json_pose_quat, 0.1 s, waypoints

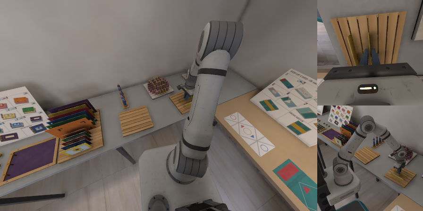R 505 -185 846, 0 1 -100, 96 28 0, 10. Camera -3 136 1482, 60 -12 -79, -19 -98 0
{"arm": {"position": [0.505, -0.185, 0.846], "rotation": [0.003, -0.598, -0.801, -0.001], "gripper": 0.010}}

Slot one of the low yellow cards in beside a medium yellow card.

{"arm": {"position": [0.505, -0.185, 0.847], "rotation": [0.001, -0.594, -0.805, -0.002], "gripper": 0.000}}
